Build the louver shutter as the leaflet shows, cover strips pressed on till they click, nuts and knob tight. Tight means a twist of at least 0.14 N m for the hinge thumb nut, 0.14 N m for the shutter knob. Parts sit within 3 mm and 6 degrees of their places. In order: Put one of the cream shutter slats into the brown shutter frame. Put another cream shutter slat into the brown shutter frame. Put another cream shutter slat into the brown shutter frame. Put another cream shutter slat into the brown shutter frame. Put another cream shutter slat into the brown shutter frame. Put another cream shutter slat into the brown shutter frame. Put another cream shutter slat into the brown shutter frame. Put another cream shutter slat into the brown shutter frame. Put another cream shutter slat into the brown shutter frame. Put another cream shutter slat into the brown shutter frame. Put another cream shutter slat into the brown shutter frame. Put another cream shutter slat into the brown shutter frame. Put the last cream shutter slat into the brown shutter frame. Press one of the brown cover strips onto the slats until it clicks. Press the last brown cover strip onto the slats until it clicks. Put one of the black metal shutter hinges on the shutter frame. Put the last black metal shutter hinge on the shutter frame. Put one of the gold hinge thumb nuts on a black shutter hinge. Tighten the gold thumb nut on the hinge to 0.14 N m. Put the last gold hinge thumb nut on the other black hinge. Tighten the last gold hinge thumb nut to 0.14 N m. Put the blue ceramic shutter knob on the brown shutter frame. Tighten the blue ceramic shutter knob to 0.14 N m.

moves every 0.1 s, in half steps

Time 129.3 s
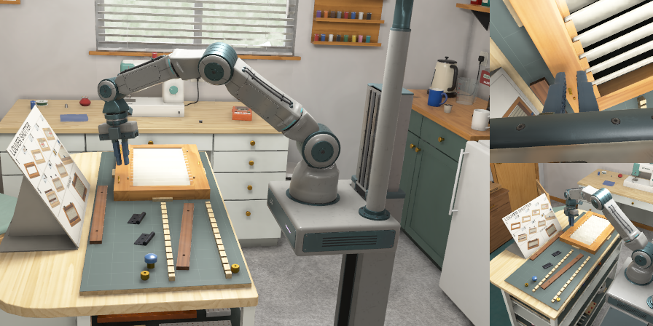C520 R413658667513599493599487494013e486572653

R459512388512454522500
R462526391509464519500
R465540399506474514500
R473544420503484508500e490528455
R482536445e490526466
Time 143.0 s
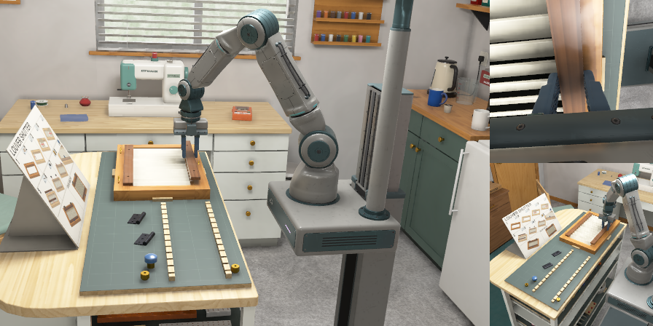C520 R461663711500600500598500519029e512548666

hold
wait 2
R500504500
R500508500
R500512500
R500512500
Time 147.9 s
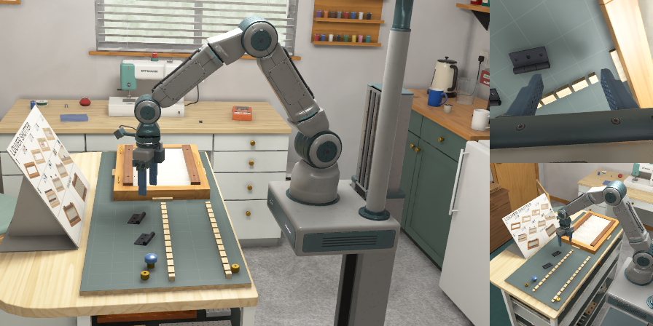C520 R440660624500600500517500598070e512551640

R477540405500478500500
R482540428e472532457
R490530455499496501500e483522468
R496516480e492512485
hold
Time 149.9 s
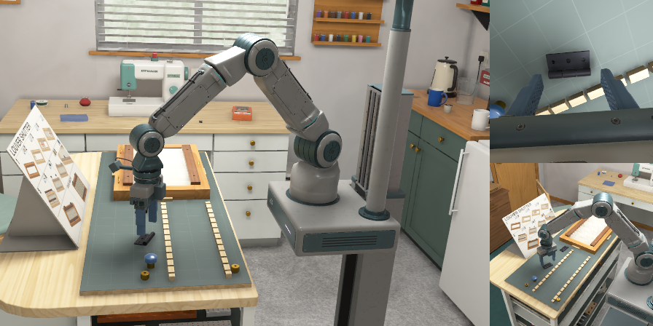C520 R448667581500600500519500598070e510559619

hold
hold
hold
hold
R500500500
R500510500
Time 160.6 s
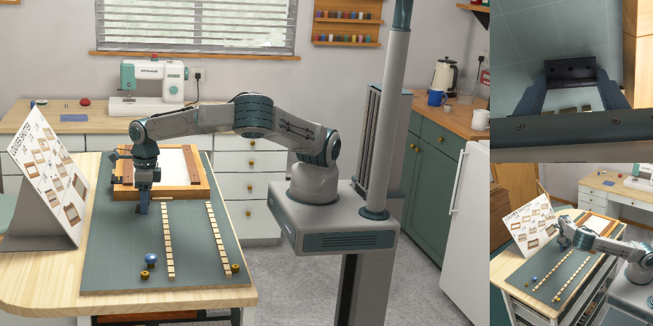C520 R439676628500600500491500600059e511591587

R500468500500500500490e507490501
R499440504500496500500e510476507
R492420526500476500500e501460523
R482422554500452500500
R470448585499428499500
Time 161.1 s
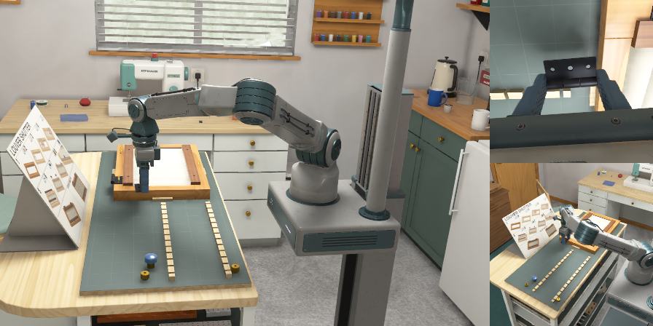C520 R436660635500600500469500595059e511584591

R464478600499410499500
R459496609500400500500e438476581
R460498610500396500500e441482581
R460498610500396500500e444484587
R460496610500398500500e447486592
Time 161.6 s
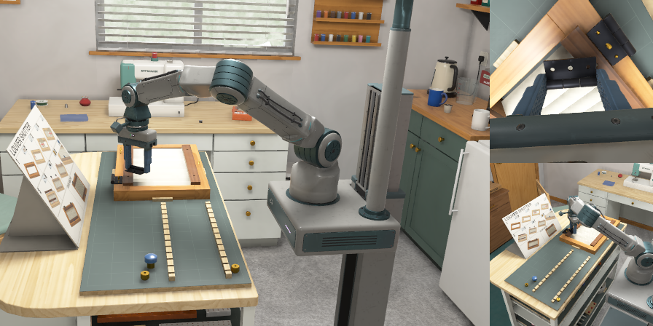C520 R427658660501600500410501544059e497577613

R460498610499398501500e451492594
R461496609499396501500e454496596
R461498609500396500500e458502598
R461498609501398501500e460510599
R461498609500398500500e464516603
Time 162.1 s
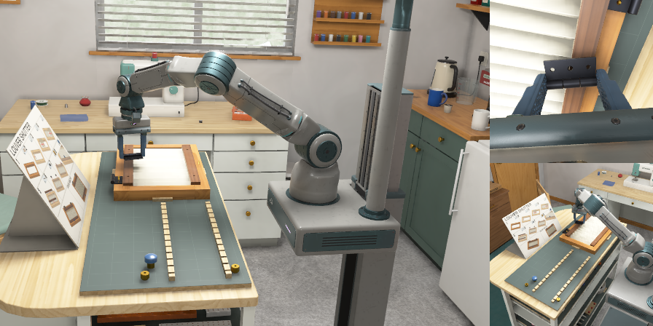C520 R416658691501600500415501448059e485577638

R461496609500398500500e467522606
R460496610499396501500e470530609
R460498610499396501500
R461498609500398500500
R463500605501404501500
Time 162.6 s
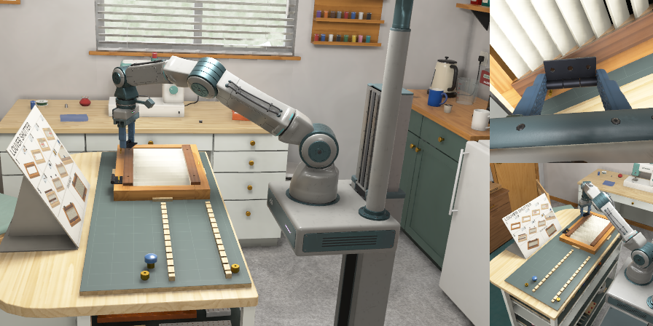C520 R406657720501600500489501401059e478586667

R470510579500426503500
R482520549499452501500
R492516520500476500500
R497506506
hold
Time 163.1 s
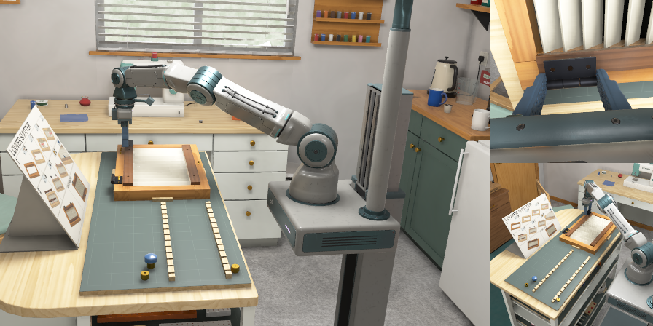C520 R403660729500600500520500402059e476595681

hold
hold
hold
B504500500
B513500500
B522500499
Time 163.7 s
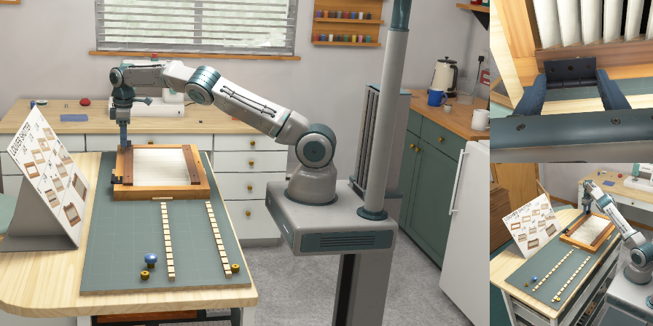C520 R402660729500600500519500402059e474595680

B522500499
B512500500
hold
hold
hold
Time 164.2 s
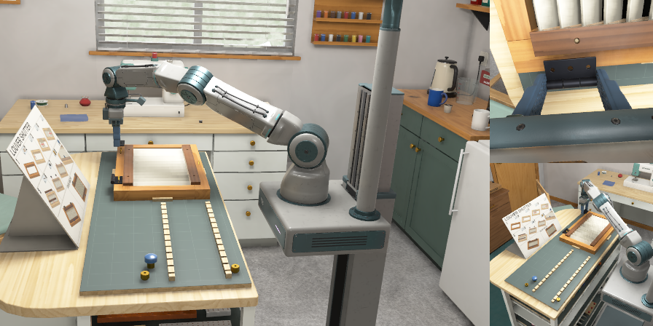C520 R396660728500600500519500402059e469595679

hold
hold
hold
R500502500
R500508500
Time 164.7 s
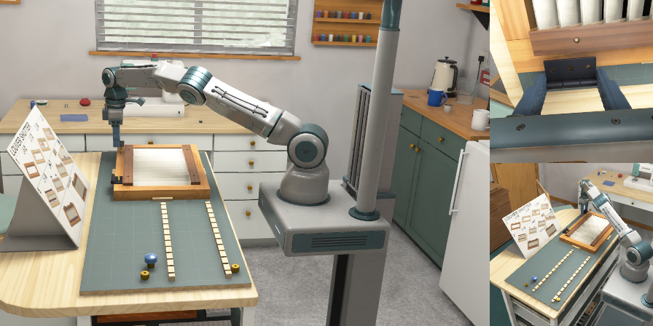C520 R396660728500600500519500402059e469595679

R500512500
R500512500
R499510499
R501510499
R501510499
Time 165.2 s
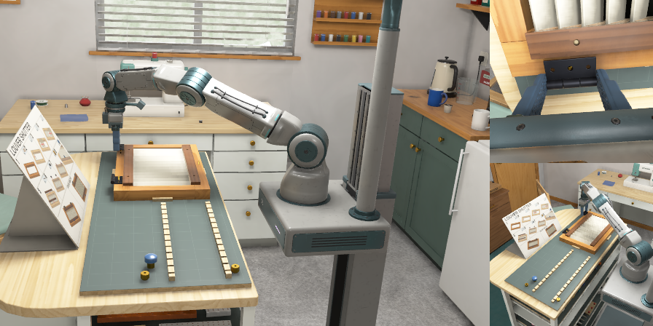C520 R396664728500600500519500402059e468596679

R500510500
R500512500
R500512500
R500512500
R500512500
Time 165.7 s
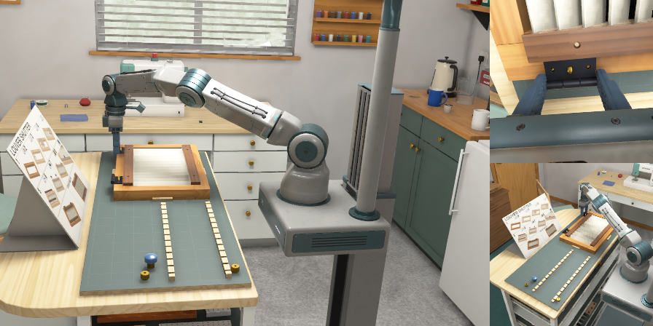C520 R396666728500600500519500402059e468597679

R500512500
R500510500
R500500500
hold
hold
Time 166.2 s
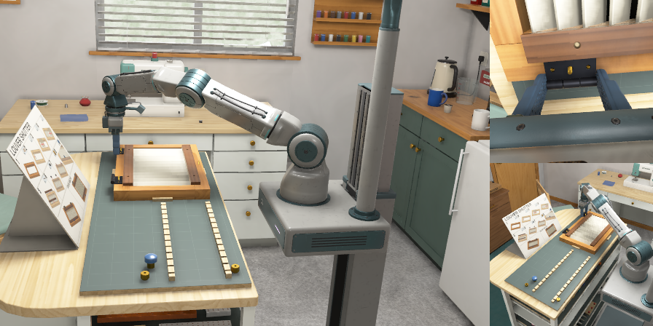C520 R396667728500600500519500402059e468597679

hold
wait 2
R500500500500500500510
R500500500500500500509
hold
hold
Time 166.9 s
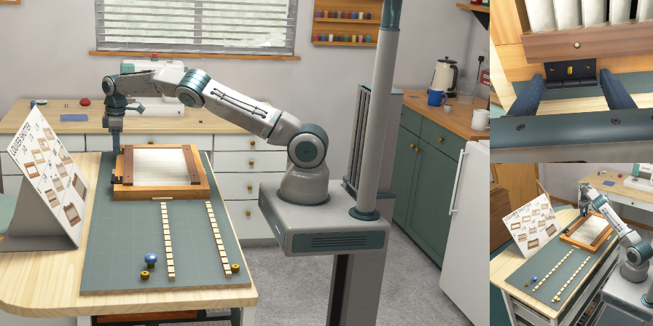C520 R396667728500600500519500402068e468597679

R501492499
R504468493
R508448477
R519456438501498501500
R532480398500496500500
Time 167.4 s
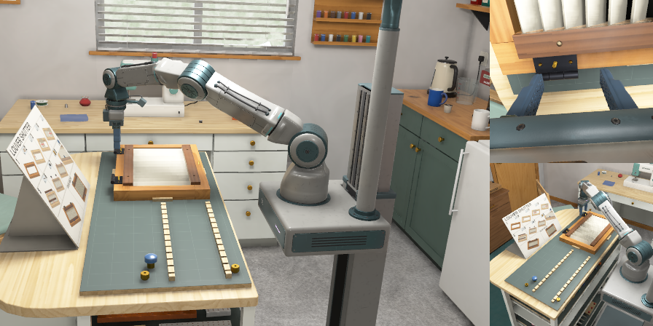C520 R398660723500600501519501402068e470589674

R538494377500494500500
R540498378500494500500e535434401
R538500380500494500500
R537500378
R538500380499496499500
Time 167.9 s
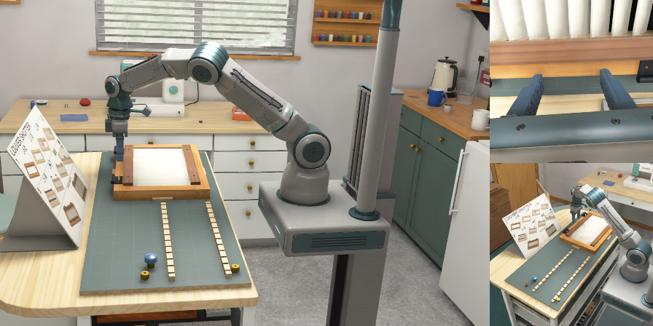C520 R408659688499600501524501403068e479572649

R540500381499494499500
R538500380500494500500e546466430
R537500378501494499500
R537500378
R537500381500496500500
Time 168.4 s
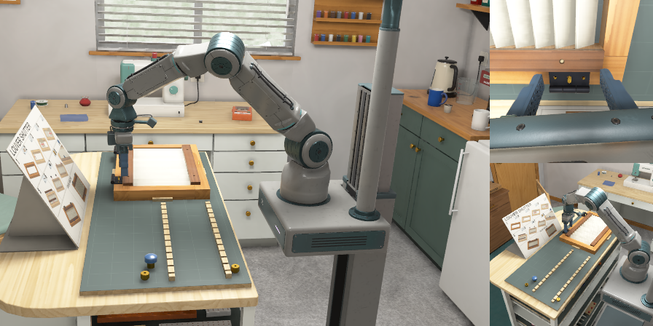C520 R416659660500600501529501404068e491563632

R540500381500494500500
R540500378499494499500e546484447
R537500378499496499500e543490448
R537500378500496500500e544492450
R538500380500494500500e544494456
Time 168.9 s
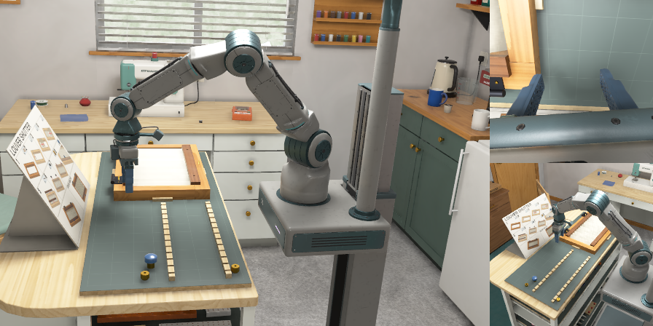C520 R427659625499600501533501406068e503559619

R538500380e540498458
R537500381499496499500e537502458
R538500380500494500500e537504458
R538500380500494500500e534508458
R538500380500494500500e531512458
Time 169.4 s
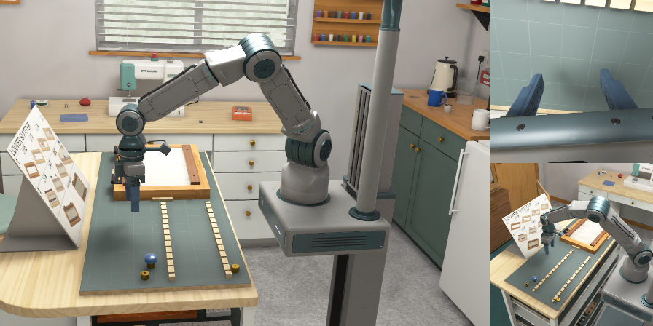C520 R436659594499600501538501407068e513559607

R538500380e530514456
R538502380500496500500e527518457
R538500380499494499500e525522458
R537500381497494500500e523528458
R538500380499494501500
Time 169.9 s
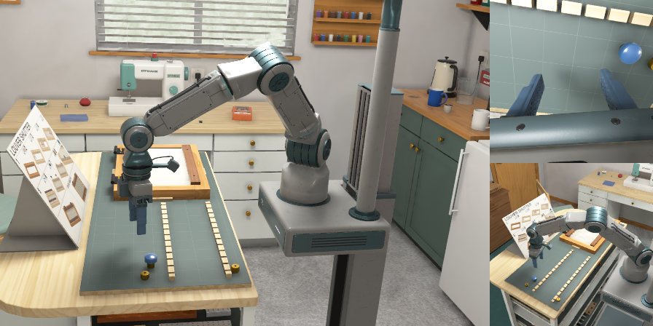C520 R445659566500600500541500409068e519565596

R538504380
R537516381500496500500
R533528391
R528532414499498499500
R518528443
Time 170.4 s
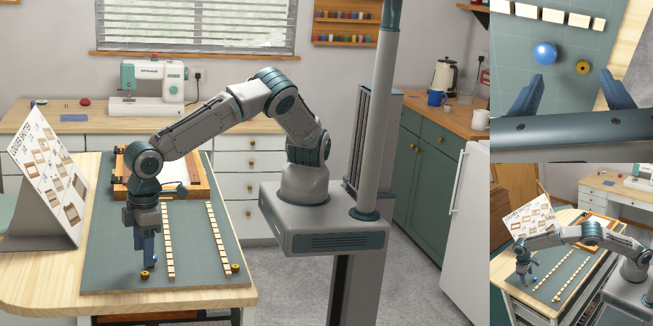C520 R454665536499600501544501410068e522576585

R509518473
hold
hold
hold
hold
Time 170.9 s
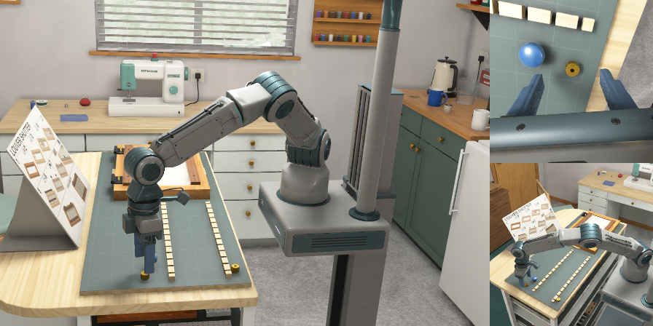C520 R455666534500600500544500410068e522578583

R501514499500500500462
R503528497
R501536499e502518486
R500530500
R501518501
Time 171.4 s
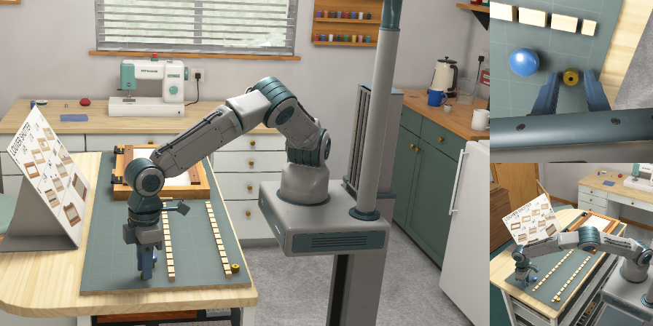C520 R455673533500600500544500410030e522581581

hold
hold
hold
R500500500500500500470
hold
hold
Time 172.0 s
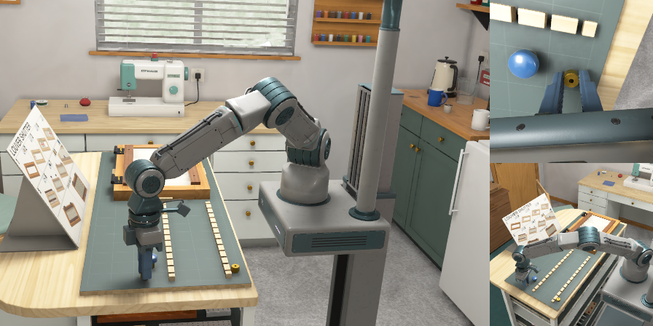C520 R455673534500600500544500410019e522581581

hold
R500494500
R500468500
R497436506500498500500
R490418531500484500500
R478424562500468500500
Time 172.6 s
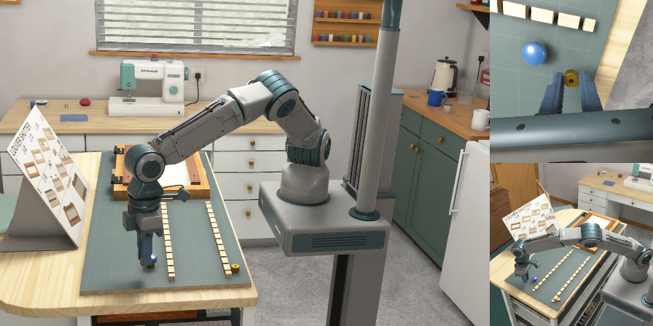C520 R455663536499600500548500412019e522576585

R466452592500452500500
R462480612500442500500
R458496622501438499500e475456559
R458498625501436499500e474462558
R456500623500436500500
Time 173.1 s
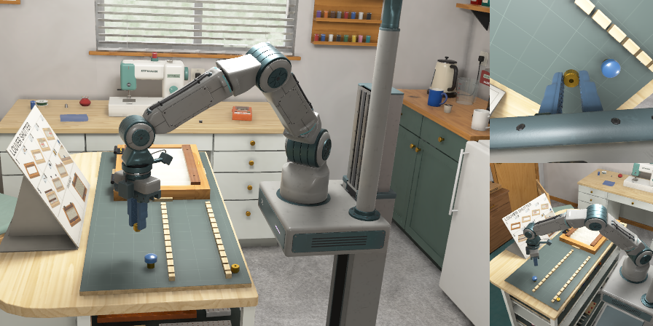C520 R445656563500600500584500446019e517562600

R458500622500436500500
R458498625501436501500
R458498622501434501500
R458498622500434500500e468484561
R456498623500436500500
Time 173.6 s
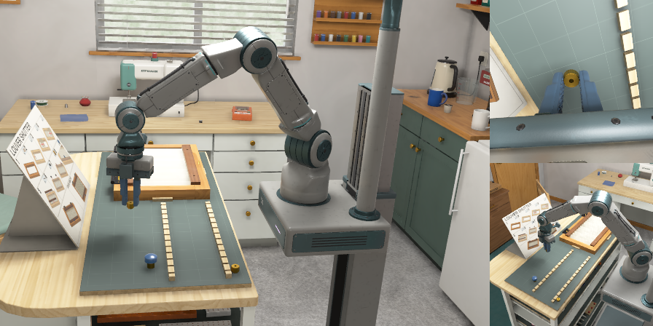C520 R434656595499600500600501500019e509556617

R456498623500436500500
R458498622500434500500
R458500622500434500500
R458500622501436501500
R458498622501436501500e468506558
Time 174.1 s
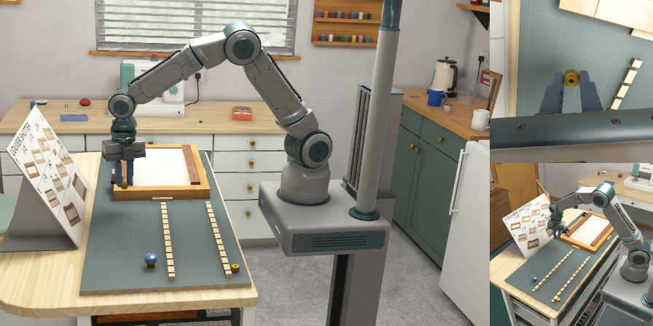C520 R425656624500600500587500550019e500555634

R458498622500436500500e467510556
R458498622500436500500
R459502618500438500500
R469512592500452500500
R481522556501468501500
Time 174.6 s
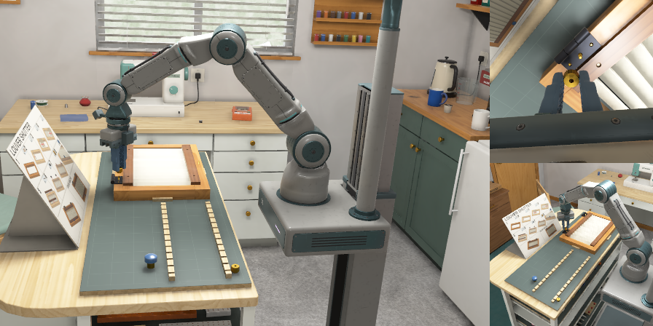C520 R414657657500600500545500589019e492558650

R491518524
hold
R501500501500500500500
hold
hold
R500504500
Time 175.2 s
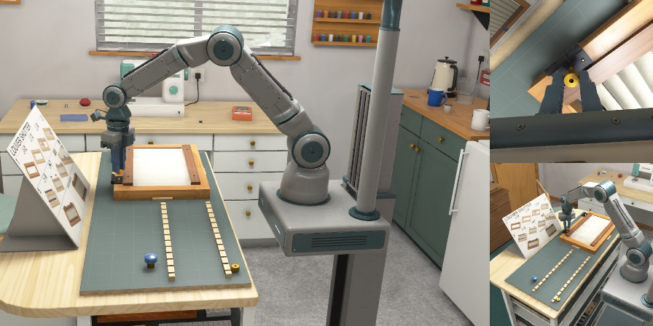C520 R413659660499600501539500592019e490559651

R500508500
R500512500
R500512500e495504512
R500512500
R500512500
